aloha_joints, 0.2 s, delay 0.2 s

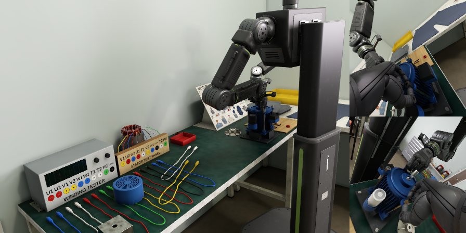R joints 67 43 -111 105 111 -45 -85, 312 -83 167, -5 8 -100, -59 80 10, 9, tips 15 24 90, 15 55 91, 5 36 62, -8 34 53, -18 33 48. L joints 10 39 -82 133 -6 -56 31, 199 -13 167, 5 -9 -99, -51 86 -10, 9, tips 14 -24 91, 15 -55 92, 5 -36 62, -8 -33 55, -18 -32 49. Torso joints 870. Base. Camera -779 1151 627, 81 -50 -29, -55 -83 -8
[0.167, 0.687, -1.430, 2.314, -0.099, -0.980, 0.540, 0.11, 0.014, -0.024, 0.091, 0.015, -0.055, 0.092, 0.005, -0.036, 0.062, -0.008, -0.033, 0.055, -0.018, -0.032, 0.049, 1.170, 0.745, -1.932, 1.835, 1.935, -0.781, -1.480, 0.11, 0.015, 0.024, 0.090, 0.015, 0.055, 0.091, 0.005, 0.036, 0.062, -0.008, 0.034, 0.053, -0.018, 0.033, 0.048, 0.870, 0.000, 0.000, 0.000]

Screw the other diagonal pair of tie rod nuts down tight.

[-0.142, 0.533, -1.306, 2.287, -0.572, -1.233, 0.878, 0.11, 0.014, -0.024, 0.091, 0.015, -0.055, 0.092, 0.005, -0.036, 0.062, -0.008, -0.033, 0.056, -0.018, -0.032, 0.049, 1.201, 0.563, -1.930, 1.680, 1.996, -1.127, -1.837, 0.11, 0.015, 0.024, 0.090, 0.014, 0.056, 0.091, 0.005, 0.036, 0.062, -0.008, 0.034, 0.055, -0.018, 0.033, 0.049, 0.870, 0.000, 0.000, 0.000]
